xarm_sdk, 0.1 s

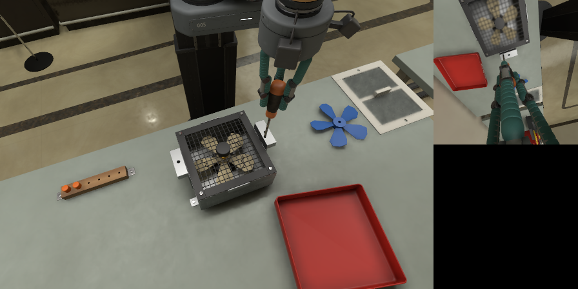R 485 93 286, 0 0 -100, -80 -60 0, 31. Base. Camera 807 -63 687, -50 4 -86, 15 99 -4
arm.set_servo_cartesian([485.2, 93.0, 286.1, 179.7, 0.1, -53.5])
arm.set_gripper_position(205)
base.move(0.0, 0.0, 0.0)

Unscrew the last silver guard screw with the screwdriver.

arm.set_servo_cartesian([501.2, 94.5, 286.2, 180.3, -0.3, -82.5])
arm.set_gripper_position(144)
base.move(0.0, 0.1, 0.0)
